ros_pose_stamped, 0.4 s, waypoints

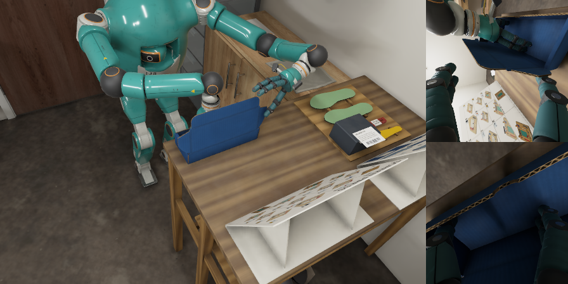R 591 -20 877, 8 -3 -100, 47 88 1, 126, tips 0 -76 145, 12 75 147, -12 74 147. L 652 143 1035, 6 -88 -47, -3 47 -88, 126, tips 0 75 145, 12 -74 146, -12 -74 147. Base. Camera 1224 -446 1716, -55 38 -74, 51 86 7
right_pose: {position: {x: 0.5913, y: -0.0198, z: 0.8767}, orientation: {x: 0.243, y: 0.969, z: -0.006, w: 0.045}}
right_gripper: {position: 0.1261}
right_thumb: {thumb_x: 0.0000, thumb_y: -0.0758, thumb_z: 0.1447}
right_index: {index_x: 0.0115, index_y: 0.0746, index_z: 0.1467}
right_middle: {middle_x: -0.0115, middle_y: 0.0738, middle_z: 0.1467}
left_pose: {position: {x: 0.6516, y: 0.1434, z: 1.0354}, orientation: {x: -0.029, y: 0.858, z: -0.513, w: 0.017}}
left_gripper: {position: 0.1261}
left_thumb: {thumb_x: 0.0000, thumb_y: 0.0752, thumb_z: 0.1452}
left_index: {index_x: 0.0115, index_y: -0.0741, index_z: 0.1464}
left_middle: {middle_x: -0.0115, middle_y: -0.0740, middle_z: 0.1465}
base: {forward: 0.0000, left: 0.0000, turn_left: 0.000}

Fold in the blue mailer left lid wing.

right_pose: {position: {x: 0.5909, y: -0.0205, z: 0.8678}, orientation: {x: 0.242, y: 0.969, z: -0.011, w: 0.043}}
right_gripper: {position: 0.1180}
right_thumb: {thumb_x: 0.0000, thumb_y: -0.0730, thumb_z: 0.1467}
right_index: {index_x: 0.0115, index_y: 0.0719, index_z: 0.1477}
left_pose: {position: {x: 0.6273, y: 0.1133, z: 1.0350}, orientation: {x: -0.028, y: 0.859, z: -0.511, w: 0.013}}
left_thumb: {thumb_x: 0.0000, thumb_y: 0.0749, thumb_z: 0.1453}
left_index: {index_x: 0.0115, index_y: -0.0740, index_z: 0.1465}
left_middle: {middle_x: -0.0115, middle_y: -0.0744, middle_z: 0.1464}
base: {forward: -0.0007, left: 0.0001, turn_left: 0.000}
